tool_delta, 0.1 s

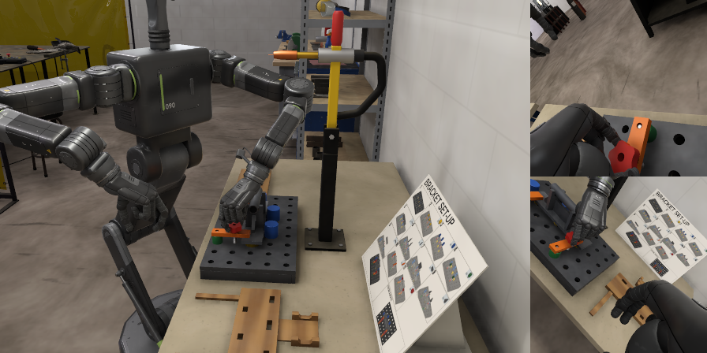R -279 499 904, 0 100 0, 99 0 16, 42, tips 15 18 124, 24 75 125, 6 75 125, -10 40 66, -22 39 59. L -85 612 1107, 0 100 0, 78 0 63, 18, tips 21 -24 124, 15 -69 125, 6 -45 63, -10 -43 56, -22 -41 51. Base. Camera 670, 0 39 92, 100 0 0

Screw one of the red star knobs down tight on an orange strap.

R500500500500500500500t500500500m500500500r500500500l500500500 L500500499500500501487t500501500i500500500m500500500r500500500l501501501 B500500500
